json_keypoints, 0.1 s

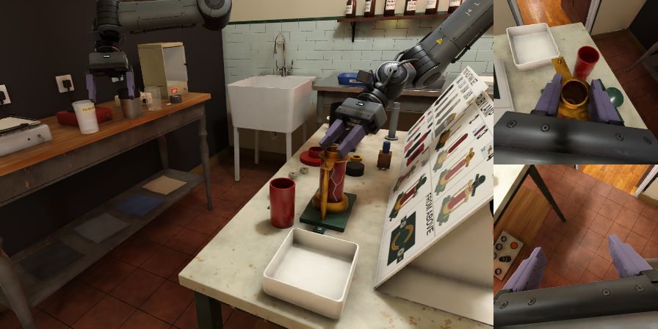R 455 -474 251, 44 37 -82, 64 -77 0, 94. L 404 143 165, 70 -40 -59, -50 -87 0, 41. Base. Camera 1062 279 415, -80 -44 -40, -46 89 -4
{"right": {"points": [402.3, -518.3, 349.1, 418.4, -430.7, 250.5, 491.4, -518.3, 250.5]}, "left": {"points": [319.5, 191.4, 235.1, 388.7, 116.8, 164.6, 419.0, 169.9, 164.7]}, "base": [0.0, 0.0, 0.000]}

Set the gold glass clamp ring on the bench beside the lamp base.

{"left": {"points": [319.6, 191.4, 244.2, 391.2, 121.2, 173.6, 416.6, 165.5, 173.7]}, "base": [0.1, 0.1, 0.000]}
